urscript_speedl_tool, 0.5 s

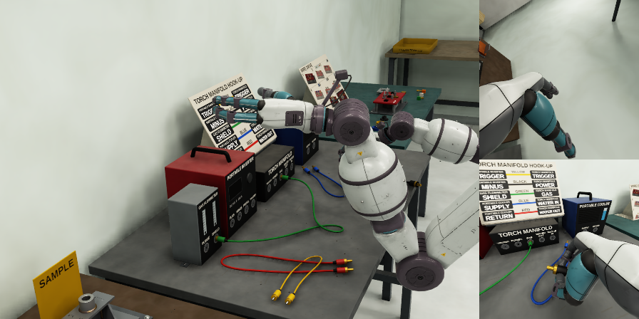R 360 794 1933, -50 83 -24, -51 -7 86, 6, tips 23 37 133, 27 72 136, 8 56 78. L -9 333 1252, -70 -10 70, 71 2 71, 119, tips 21 14 152, 30 -130 154, 6 -130 154. Base. Camera 881, -2 36 93, 100 4 0

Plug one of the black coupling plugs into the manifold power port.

speedl(in_tool([0.089, -0.017, 0.068, -0.41, -0.15, 0.53]), a=5) # right
rq_move(255) # right
set_thumb([0.000, 0.000, 0.000]) # right
set_index([0.000, 0.000, 0.000]) # right
set_middle([0.000, 0.000, 0.000]) # right
speedl(in_tool([0.000, 0.000, 0.000, 0.00, 0.00, 0.00]), a=5) # left
rq_move(0) # left
set_thumb([0.000, 0.000, 0.000]) # left
set_index([0.000, 0.000, 0.000]) # left
set_middle([0.000, 0.000, 0.000]) # left
set_base([0.000, 0.000, 0.000])
